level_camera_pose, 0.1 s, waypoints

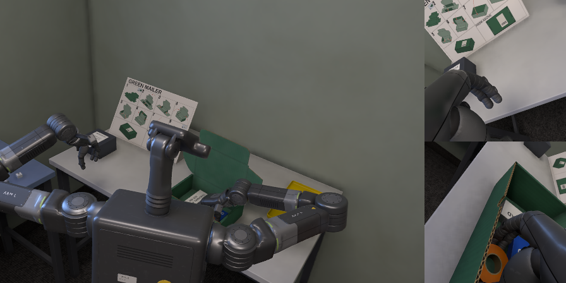R 86 997 1076, -4 100 3, -79 -4 61, 48, tips 15 10 124, 24 73 126, 7 74 125, -10 43 56, -22 42 50. L -373 839 1162, 0 100 -1, -34 -1 -94, 48, tips 15 -15 124, 24 -78 126, 6 -78 125, -10 -40 66, -22 -39 60. Base. Camera 1016, 5 52 85, 99 -10 0
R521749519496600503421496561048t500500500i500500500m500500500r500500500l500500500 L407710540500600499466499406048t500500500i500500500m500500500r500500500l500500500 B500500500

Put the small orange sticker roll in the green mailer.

R522749519496600503421495561034t501511499i499495499m500496500l501500500 L407710541499600500466500406048t500499500i500500501
